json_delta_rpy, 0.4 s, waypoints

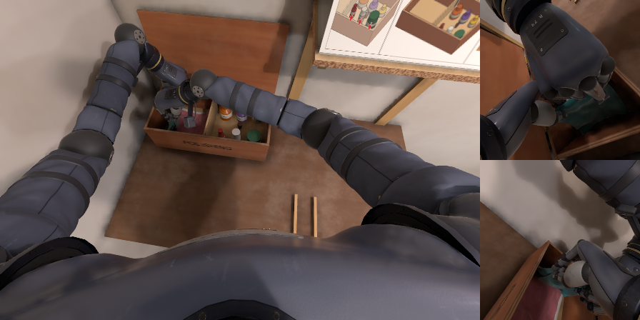R 536 187 145, 16 20 -97, 19 95 23, 0, tips 14 36 125, 24 48 125, 7 49 127, -10 43 56, -22 42 51. L 626 168 139, 16 20 -97, 19 96 23, 0, tips 15 -38 125, 25 -52 126, 6 -53 126, -10 -43 56, -22 -42 51. Base. Head -6 66. Camera 110 -6 692, 41 -4 -91, -10 -100 0

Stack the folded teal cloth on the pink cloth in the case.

{"right": {"position": {"x": -3.6, "y": -15.6, "z": -6.3}, "rotation": {"roll": -4.3, "pitch": 1.4, "yaw": -0.6}, "thumb": {"thumb_x": 2.0, "thumb_y": 15.5, "thumb_z": -4.9}, "index": {"index_x": -1.4, "index_y": -4.3, "index_z": -1.6}, "middle": {"middle_x": -1.4, "middle_y": -8.1, "middle_z": -4.1}, "ring": {"ring_x": -0.2, "ring_y": 0.3, "ring_z": -0.2}, "little": {"little_x": 0.4, "little_y": 0.0, "little_z": 0.0}}, "left": {"position": {"x": -3.2, "y": -16.5, "z": -6.4}, "rotation": {"roll": -4.0, "pitch": 1.7, "yaw": -0.6}, "thumb": {"thumb_x": 0.9, "thumb_y": -14.8, "thumb_z": -4.7}, "index": {"index_x": -2.1, "index_y": 7.3, "index_z": -3.0}, "middle": {"middle_x": -0.6, "middle_y": 5.9, "middle_z": -3.5}, "ring": {"ring_x": -0.1, "ring_y": -0.2, "ring_z": -0.1}, "little": {"little_x": 0.4, "little_y": 0.2, "little_z": 0.3}}, "base": {"forward": 0.2, "left": 0.0, "turn_left": 0.0}, "head": {"pan": 0.0, "tilt": -0.2}}
